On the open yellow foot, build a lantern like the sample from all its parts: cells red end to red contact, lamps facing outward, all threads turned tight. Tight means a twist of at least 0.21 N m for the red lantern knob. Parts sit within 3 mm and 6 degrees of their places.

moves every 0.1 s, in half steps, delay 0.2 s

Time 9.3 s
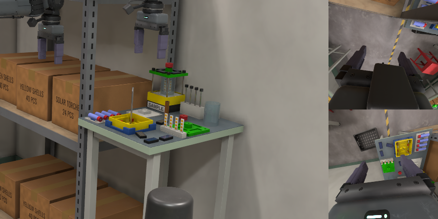C514 R494567676500600500429500571094e488473608 L403589738500600500571500429094e340542674

hold
R500496500 L500496500
R500482500e500482500 L500482500e500482500
R500466500e500466500 L500466500e500464500
R502454501e500456500 L502454501e500456500
R501450498e503454499 L500448500e500458500
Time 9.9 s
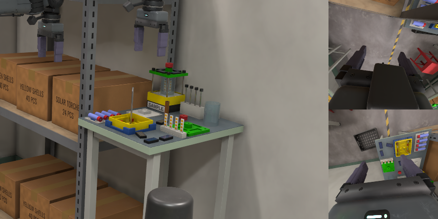C514 R494564676500600500429500571094e488472608 L403586738500600500571500429094e340541674

R500452500e501454498 L500452500e500460500
R500460500e500460500 L500462500e500460500
R500462500e500462500 L500462500e500460500
R500462500e500462500 L500462500e500460500
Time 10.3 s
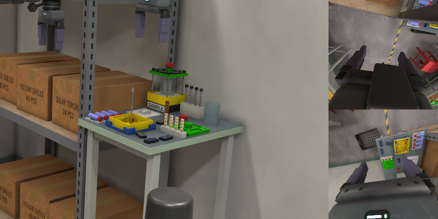C514 R494553676500600500429500571094e488462607 L403576738500600500571500429094e340531674

R500466500e499462502 L500466500e500460500
R500478500e497470503 L500478500e499466497
hold
R498500499
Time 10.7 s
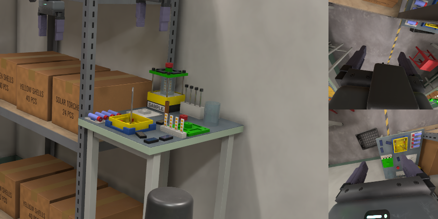C514 R494545676500600500429500571094e488453608 L403568738500600500571500429094e340522674

hold
hold
hold
hold
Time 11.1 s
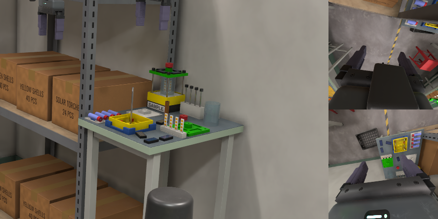C514 R494545676500600500429500571094e488452608 L403568738500600500571500429094e340520674

hold
Le509498492
hold
Le513498493
hold
Le516498497
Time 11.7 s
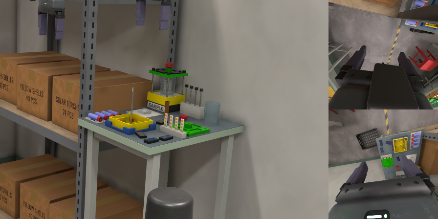C514 R494545676500600500429500571094e488451608 L404567738500600500571500429094e341520673

L493500496
L473500485
L448500473e480508456
L428500463e474510437
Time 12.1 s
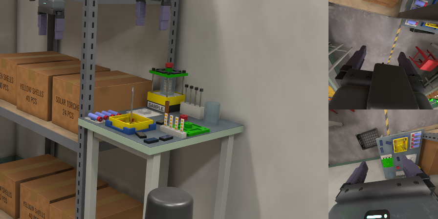C514 R494545676500600500429500571094e488451608 L403567738500600500571500429094e344520672

L417500457
L419502458
L450502474
L483500493
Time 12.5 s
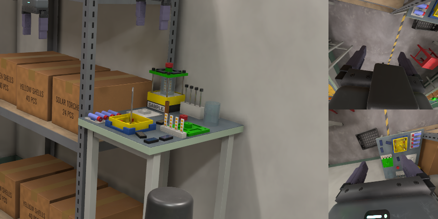C514 R494545676500600500429500571094e488451608 L388567730500600500571500429094e337522659

hold
hold
hold
hold
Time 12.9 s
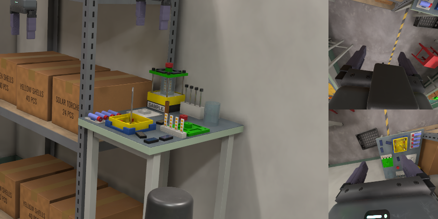C514 R494545676500600500429500571094e488451608 L382567727500600500571500429094e334522653

R497502501
R491510503502498501500
R482518509504494501500
R473524513506492502500e497524497
R464530516508492502500e495530494
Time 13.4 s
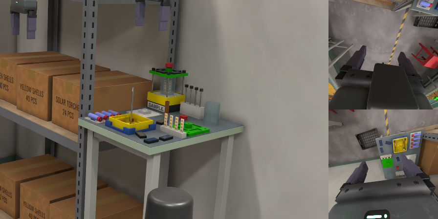C514 R493546676500600500429499570094e488452608 L382567727500600500571500429094e335522653

R455536517510490503500e494538492
R447540521513490504500e493544487
R440544523515490505500e492548487
R433544525517490505500e488552486
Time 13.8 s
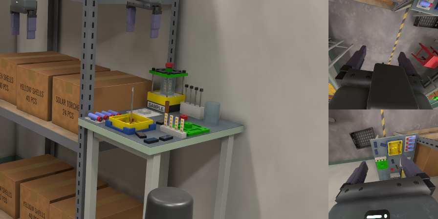C514 R486553680498600506424494565094e487458607 L382567727500600500571500429094e335522653

R425544527517490505500e485556483
R420542527520492504500e481562479
R418538527522494505500e479566474
R417532524522498505500e474566469
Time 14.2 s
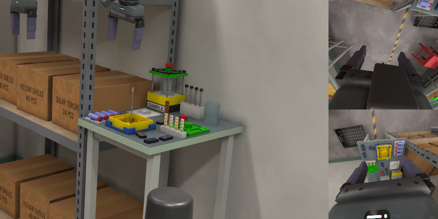C514 R471562685493598518420484558094e484470604 L382567727500600500571500429094e334522653

R418526520522502505500e470568463
R421522519524504505500e465570458
R429516513522508505500e462568455
R437510507520514504500e457566451
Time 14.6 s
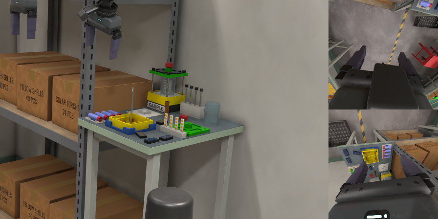C514 R452570691489594533420472553094e478485598 L382567727500600500571500429094e335522653

R447506502518520503500e452564447
R456506494513526504500e448562444
R467504485511530505500e445558441
R476504476507534504500e442552438
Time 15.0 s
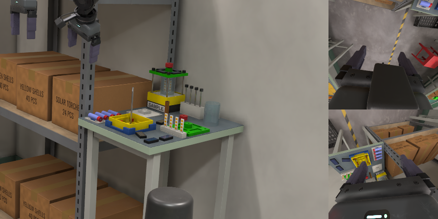C514 R438572693491587548426462556094e468500587 L382567727500600500571500429094e334522653

R486506464503538505500e439544435
R491506455500538506500e435538434
R496508444496538505500e433532433
R499510435492538506500e432526435
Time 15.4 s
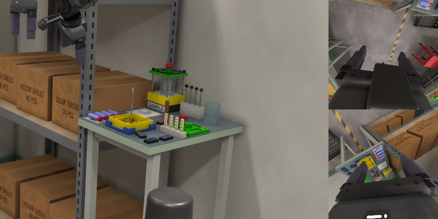C514 R432573687501585553445456571094e455511574 L382567727500600500571500429094e335522653

R501512429487536507500e434520437
R501512423485534508500e433514439
R497510417485532508500e435508440
R494510412483530507500e438502443
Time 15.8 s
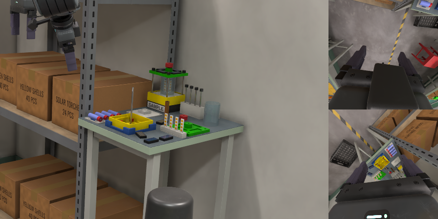C514 R432576673511588546470459586094e440517559 L382567727500600500571500429094e335522653

R493510410481528509500e441498446
R493508410480526510500e444494451
R490506411480524510500e447490454
R487506414482520511500e452486458
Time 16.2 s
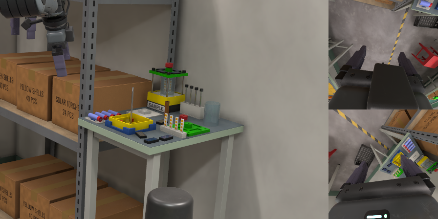C514 R431578653513594531494470595094e425518546 L382567727500600500571500429094e335522653

R484504417482518511500e460486460
R487502422482518509500e465486466
R486500431485516508500
R485500441487512508500
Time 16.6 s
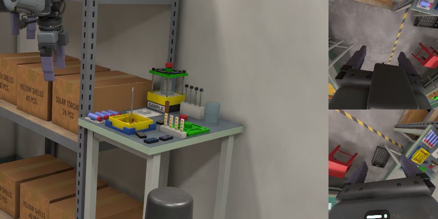C514 R428579634508599515512484598094e413515536 L382567727500600500571500429094e335522653

R489500448487510507500
R488498458489508507500
R493498468494506506500
R493500481497504503500
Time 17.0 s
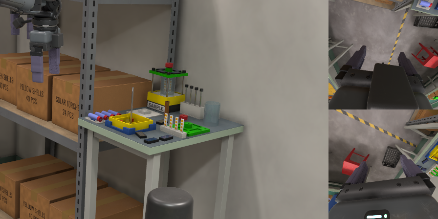C514 R425579620503600504523496597094e406512530 L382567727500600500571500429094e335522653

R497500491497502501500
hold
hold
hold
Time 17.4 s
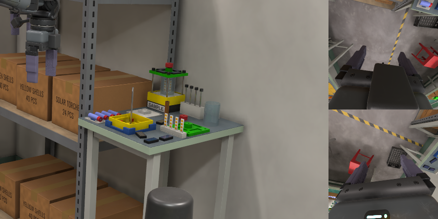C514 R424579615500600500526500597094e402511528 L382567727500600500571500429094e335522653

hold
B501499501
B503496507
B508491516
B513486525
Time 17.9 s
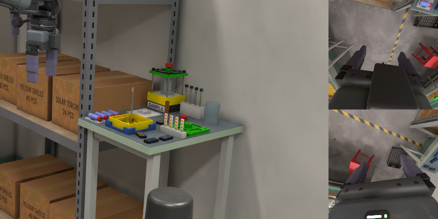C514 R424579615500600500526500597094e402511528 L382567727500600500571500429094e335522653

B518481534
B522476543
B526472550
B530469557
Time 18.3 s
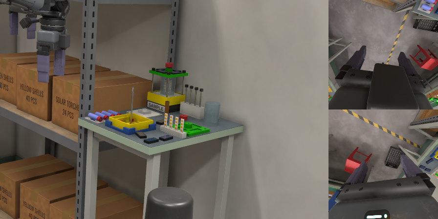C514 R431579619500600500519500598094e416511531 L381567728500600500576500435094e339522651

B533466563
B536463568
B538460573
B540459576
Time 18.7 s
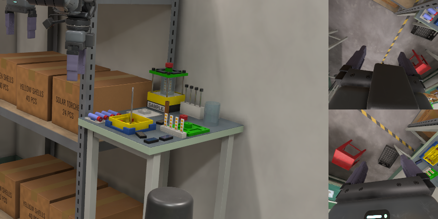C514 R447579631500600500501500600094e447511542 L379567729500600500586500449094e351522646

B541458578
B542458579
B542458579
B541458577
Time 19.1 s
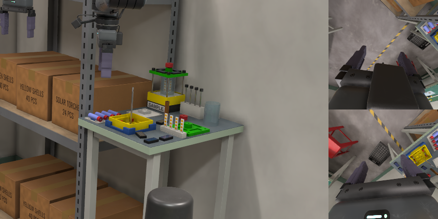C514 R465579651500600500478500598094e486511565 L375567731500600500595500470094e368522644

B540459575
B538461572
B536464567
B533467562
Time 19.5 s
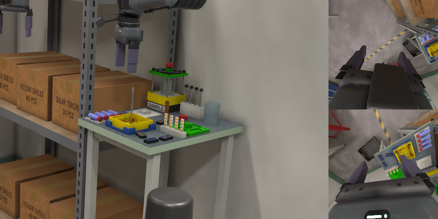C514 R478579676500600500455500589094e519511597 L372567731500600500600500494094e385522645

B529470556
B525473549
B521477541
L499500498 B516482533
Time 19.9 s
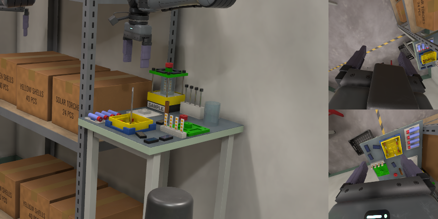C514 R483579698500600500439500579094e539511628 L369567732500600500599500514094e399522650

B512487524
B507492514
hold
hold
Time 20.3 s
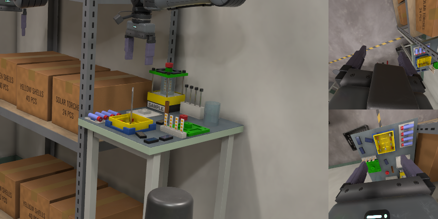C514 R484579710500600500431500572094e547511647 L367567731500600500597500524094e406522653

hold
hold
hold
hold
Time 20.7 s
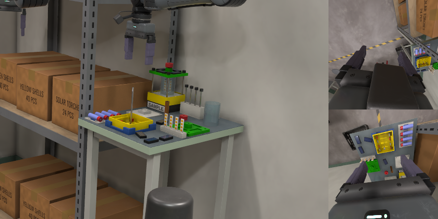C514 R484579711500600500430500572094e548511648 L367567731500600500597500525094e406522653

E498501
E484511
E464526
E450537
E455533
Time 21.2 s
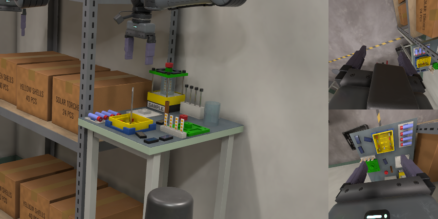C514 R484579711500600500430500572094e548511648 L367567731500600500597500525094e406522653

hold
hold
hold
hold
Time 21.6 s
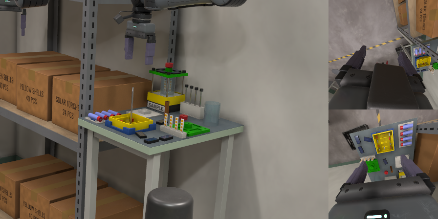C514 R484579711500600500430500572094e548511648 L367567731500600500597500525094e406522653

hold
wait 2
R485512505
R466528512500500500484
R450544520
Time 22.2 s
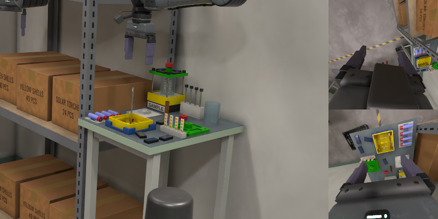C514 R484579711500600500430500572094e548511648 L367567731500600500597500525094e406522653

R442558521
R440566522
R439568521
R439568521
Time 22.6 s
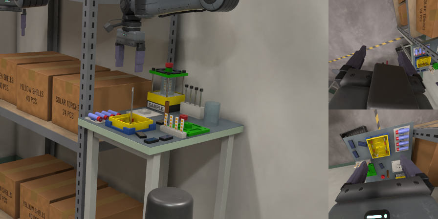C514 R475588714500600500430500571084e541516656 L367567731500600500597500525094e406522653

R442570521500498500500
R445572520
R449574518
R452576516
